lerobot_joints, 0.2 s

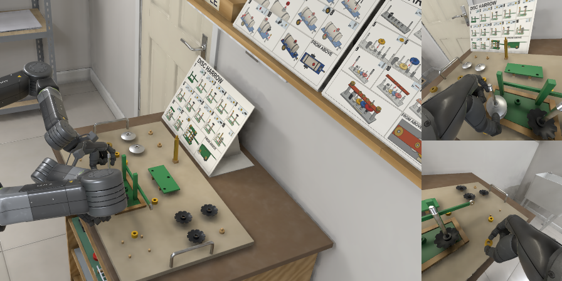R joints 112 26 -118 138 -124 101 0, 402 -128 61, 37 21 -91, 51 -86 1, 6, tips 15 32 124, 16 61 125, 7 45 62, -10 43 56, -22 42 51. L joints 97 29 -98 123 43 -96 144, 481 56 77, 28 -32 -90, -77 -64 0, 34, tips 15 -12 110, 15 -80 112, 6 -43 74, -10 -40 66, -21 -40 59. Torso joints 213. Base. Camera 64 -1255 1157, 43 70 -56, 88 -46 9
{"right_j1.pos": 111.8, "right_j2.pos": 26.3, "right_j3.pos": -117.6, "right_j4.pos": 138.0, "right_j5.pos": -123.9, "right_j6.pos": 101.4, "right_j7.pos": 0.5, "right_grip.pos": 7, "right_thumb_x.pos": 14.9, "right_thumb_y.pos": 31.7, "right_thumb_z.pos": 124.4, "right_index_x.pos": 15.7, "right_index_y.pos": 60.9, "right_index_z.pos": 125.3, "right_middle_x.pos": 6.7, "right_middle_y.pos": 45.2, "right_middle_z.pos": 62.3, "right_ring_x.pos": -10.1, "right_ring_y.pos": 43.5, "right_ring_z.pos": 55.6, "right_little_x.pos": -22.1, "right_little_y.pos": 42.0, "right_little_z.pos": 50.9, "left_j1.pos": 96.7, "left_j2.pos": 28.9, "left_j3.pos": -97.8, "left_j4.pos": 123.4, "left_j5.pos": 43.2, "left_j6.pos": -95.9, "left_j7.pos": 143.6, "left_grip.pos": 36, "left_thumb_x.pos": 15.0, "left_thumb_y.pos": -12.3, "left_thumb_z.pos": 110.4, "left_index_x.pos": 15.0, "left_index_y.pos": -80.3, "left_index_z.pos": 111.6, "left_middle_x.pos": 6.3, "left_middle_y.pos": -43.3, "left_middle_z.pos": 73.9, "left_ring_x.pos": -9.9, "left_ring_y.pos": -40.3, "left_ring_z.pos": 66.2, "left_little_x.pos": -21.2, "left_little_y.pos": -39.5, "left_little_z.pos": 59.2, "t1.pos": 212.5, "forward.pos": 0.0, "left.pos": 0.0, "turn_left.pos": 0.0}

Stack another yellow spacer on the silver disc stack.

{"right_j1.pos": 116.9, "right_j2.pos": 27.4, "right_j3.pos": -113.0, "right_j4.pos": 136.1, "right_j5.pos": -119.1, "right_j6.pos": 99.0, "right_j7.pos": -7.6, "right_grip.pos": 0, "right_thumb_x.pos": 16.7, "right_thumb_y.pos": 43.5, "right_thumb_z.pos": 121.3, "right_index_x.pos": 17.4, "right_index_y.pos": 49.9, "right_index_z.pos": 121.7, "right_middle_x.pos": 6.6, "right_middle_y.pos": 45.2, "right_middle_z.pos": 62.2, "right_ring_x.pos": -10.2, "right_ring_y.pos": 43.7, "right_ring_z.pos": 55.3, "right_little_x.pos": -21.4, "right_little_y.pos": 41.3, "right_little_z.pos": 50.8, "left_j1.pos": 99.7, "left_j2.pos": 36.0, "left_j3.pos": -96.8, "left_j4.pos": 126.8, "left_j5.pos": 45.5, "left_j6.pos": -92.9, "left_j7.pos": 138.9, "left_grip.pos": 33, "left_thumb_x.pos": 16.0, "left_thumb_y.pos": -15.3, "left_thumb_z.pos": 107.5, "left_index_x.pos": 16.0, "left_index_y.pos": -78.3, "left_index_z.pos": 107.6, "left_middle_x.pos": 6.3, "left_middle_y.pos": -43.3, "left_middle_z.pos": 74.1, "left_ring_x.pos": -9.9, "left_ring_y.pos": -40.4, "left_ring_z.pos": 66.2, "left_little_x.pos": -21.8, "left_little_y.pos": -39.6, "left_little_z.pos": 58.7, "t1.pos": 212.7, "forward.pos": -0.1, "left.pos": 0.0, "turn_left.pos": 0.0}
